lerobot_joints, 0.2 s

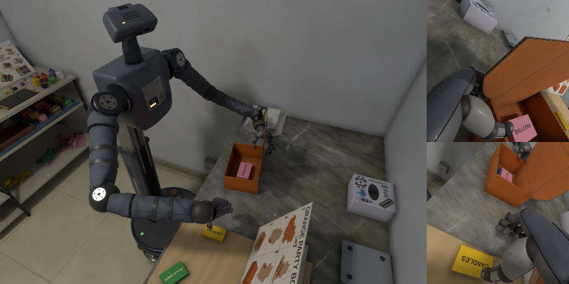R joints 51 50 -56 79 101 -73 -72, 536 -267 997, 1 1 -100, 5 100 1, 70, tips 15 4 124, 21 89 126, 4 89 125, -13 91 122, -27 92 108. L joints 16 35 -20 76 112 -47 4, 563 187 985, -5 -97 -25, -99 2 14, 59, tips 16 -10 124, 21 -83 125, 4 -84 126, -13 -84 121, -28 -86 109. Torso joints 846. Base. Camera 794 -743 1875, -35 66 -67, 89 45 -3
{"right_j1.pos": 50.8, "right_j2.pos": 50.3, "right_j3.pos": -55.9, "right_j4.pos": 78.5, "right_j5.pos": 101.5, "right_j6.pos": -73.1, "right_j7.pos": -72.2, "right_grip.pos": 73, "right_thumb_x.pos": 14.9, "right_thumb_y.pos": 3.8, "right_thumb_z.pos": 124.5, "right_index_x.pos": 21.5, "right_index_y.pos": 89.0, "right_index_z.pos": 125.5, "right_middle_x.pos": 3.7, "right_middle_y.pos": 89.4, "right_middle_z.pos": 125.0, "right_ring_x.pos": -12.6, "right_ring_y.pos": 90.8, "right_ring_z.pos": 121.7, "right_little_x.pos": -27.4, "right_little_y.pos": 92.0, "right_little_z.pos": 108.1, "left_j1.pos": 16.1, "left_j2.pos": 35.1, "left_j3.pos": -20.1, "left_j4.pos": 75.8, "left_j5.pos": 111.9, "left_j6.pos": -46.9, "left_j7.pos": 3.8, "left_grip.pos": 61, "left_thumb_x.pos": 15.7, "left_thumb_y.pos": -9.7, "left_thumb_z.pos": 124.3, "left_index_x.pos": 20.9, "left_index_y.pos": -83.1, "left_index_z.pos": 125.3, "left_middle_x.pos": 3.6, "left_middle_y.pos": -84.0, "left_middle_z.pos": 125.7, "left_ring_x.pos": -12.7, "left_ring_y.pos": -83.7, "left_ring_z.pos": 121.4, "left_little_x.pos": -27.7, "left_little_y.pos": -86.0, "left_little_z.pos": 109.2, "t1.pos": 846.2, "forward.pos": 0.0, "left.pos": 0.0, "turn_left.pos": 0.0}

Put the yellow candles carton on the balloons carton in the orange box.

{"right_j1.pos": 49.7, "right_j2.pos": 47.8, "right_j3.pos": -56.3, "right_j4.pos": 71.1, "right_j5.pos": 102.0, "right_j6.pos": -76.5, "right_j7.pos": -83.8, "right_grip.pos": 73, "right_thumb_x.pos": 14.9, "right_thumb_y.pos": 3.7, "right_thumb_z.pos": 124.5, "right_index_x.pos": 21.4, "right_index_y.pos": 89.2, "right_index_z.pos": 125.5, "right_middle_x.pos": 3.8, "right_middle_y.pos": 89.3, "right_middle_z.pos": 124.9, "right_ring_x.pos": -12.5, "right_ring_y.pos": 90.7, "right_ring_z.pos": 121.3, "right_little_x.pos": -27.3, "right_little_y.pos": 92.4, "right_little_z.pos": 108.0, "left_j1.pos": 16.1, "left_j2.pos": 34.7, "left_j3.pos": -19.9, "left_j4.pos": 75.0, "left_j5.pos": 112.0, "left_j6.pos": -47.1, "left_j7.pos": 2.6, "left_grip.pos": 59, "left_thumb_x.pos": 7.7, "left_thumb_y.pos": -11.9, "left_thumb_z.pos": 123.6, "left_index_x.pos": 20.8, "left_index_y.pos": -84.1, "left_index_z.pos": 126.0, "left_middle_x.pos": 3.7, "left_middle_y.pos": -84.0, "left_middle_z.pos": 125.9, "left_ring_x.pos": -12.7, "left_ring_y.pos": -83.9, "left_ring_z.pos": 121.4, "left_little_x.pos": -27.6, "left_little_y.pos": -85.8, "left_little_z.pos": 109.2, "t1.pos": 845.9, "forward.pos": 0.0, "left.pos": 0.0, "turn_left.pos": 0.0}
